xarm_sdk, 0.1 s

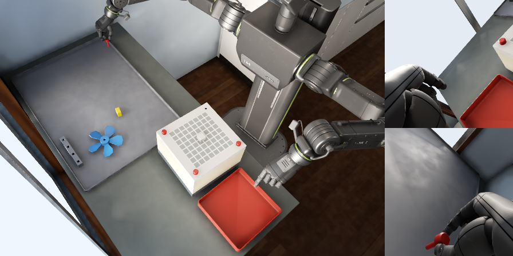R 410 -653 93, 0 0 -100, 98 -18 0, 5, tips 13 27 104, 13 52 105, 5 38 53, -9 36 47, -18 35 43. L 502 320 290, 0 0 -100, -97 26 0, 61, tips 13 11 103, 13 -89 104, 5 -36 63, -8 -33 56, -18 -33 50. Base. Camera 948 390 1138, -40 -35 -85, -71 70 5
right.set_servo_cartesian([410.4, -653.5, 93.0, -179.8, 0.1, 79.9])
right.set_gripper_position(54)
right.move_thumb(12.7, 27.1, 103.8)
right.move_index(13.1, 52.1, 104.8)
right.move_middle(5.1, 37.5, 52.8)
right.move_ring(-8.9, 36.2, 46.6)
right.move_little(-18.3, 34.7, 43.1)
left.set_servo_cartesian([502.4, 319.8, 290.0, -180.0, 0.0, -105.0])
left.set_gripper_position(640)
left.move_thumb(12.7, 10.6, 103.2)
left.move_index(13.1, -88.9, 103.9)
left.move_middle(4.8, -36.4, 62.8)
left.move_ring(-8.5, -33.4, 55.6)
left.move_little(-17.7, -33.2, 50.2)
base.move(0.0, 0.0, 0.0)

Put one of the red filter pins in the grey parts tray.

right.set_servo_cartesian([410.5, -652.8, 93.4, -179.8, 0.1, 79.9])
right.set_gripper_position(0)
right.move_thumb(13.7, 39.1, 100.2)
right.move_index(14.9, 40.0, 100.8)
right.move_middle(5.0, 37.1, 53.4)
right.move_ring(-9.0, 36.4, 46.2)
right.move_little(-18.0, 34.7, 43.2)
left.set_servo_cartesian([502.6, 320.7, 289.7, -179.9, -0.1, -105.0])
left.move_thumb(12.6, 10.3, 103.3)
left.move_index(13.2, -89.1, 104.2)
left.move_middle(4.8, -36.4, 62.7)
left.move_ring(-8.5, -33.5, 55.3)
left.move_little(-18.1, -32.8, 50.9)
base.move(-1.5, -2.7, 0.7)
